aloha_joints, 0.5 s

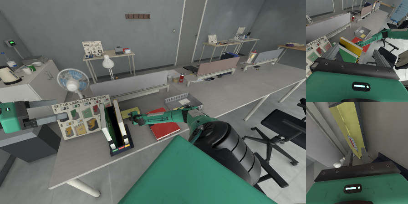R joints 35 49 -64 81 -15 -30 15, 719 -395 71, 88 -4 -48, -44 31 -84, 27. L joints 89 41 -81 105 -52 37 -39, 576 -22 520, 4 -93 -36, -100 -5 2, 110. Torso joints 739. Base. Camera 114 -63 791, 52 -56 -64, -73 -68 0
[1.547, 0.708, -1.414, 1.837, -0.909, 0.639, -0.674, 1.00, 0.608, 0.859, -1.125, 1.413, -0.262, -0.522, 0.255, 0.24, 0.739, 0.000, 0.000, 0.000]

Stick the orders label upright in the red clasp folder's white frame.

[1.548, 0.708, -1.414, 1.837, -0.909, 0.639, -0.674, 1.00, 0.619, 0.834, -1.114, 1.363, -0.272, -0.492, 0.258, 0.24, 0.739, 0.000, 0.000, 0.000]
